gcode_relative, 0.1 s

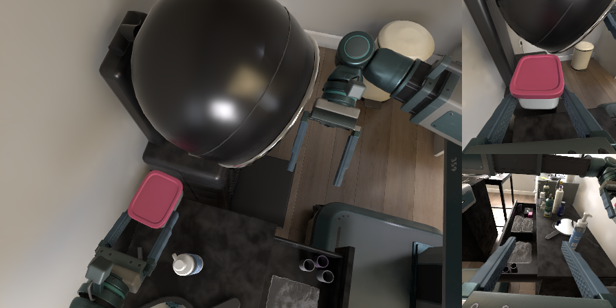R 454 -86 269, 6 93 -37, 100 -7 0, 80. L 733 67 256, -5 -90 -43, -100 5 0, 68. Camera 556 111 796, 12 -34 -93, -96 -27 -2

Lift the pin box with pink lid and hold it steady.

T1 G91 G1 X3.8 Y4.1 Z-0.1 A0.0 B0.0 C-0.6 S80.0
T2 G91 G1 X-22.3 Y0.8 Z-1.0 A0.4 B0.0 C-0.1 S58.4
